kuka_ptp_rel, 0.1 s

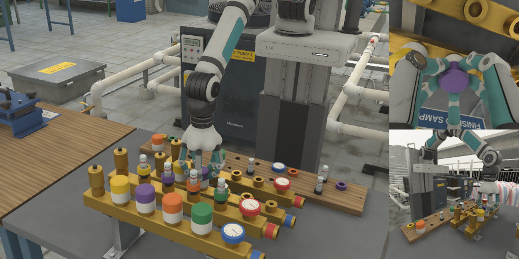R joints 3 63 68 0 49 -58, 726 -30 122, 0 1 -100, 58 81 1, 35, tips 0 -25 145, 24 -7 146, 15 20 146, -15 21 145, -24 -8 146. Torso joints 867. Base. Camera 1520 390 712, -78 -43 -45, -49 87 0

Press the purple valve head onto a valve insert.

PTP_REL {A1 -0.01, A2 -0.10, A3 0.19, A4 0.00, A5 -0.10, A6 0.01}
GRIP(19.5)
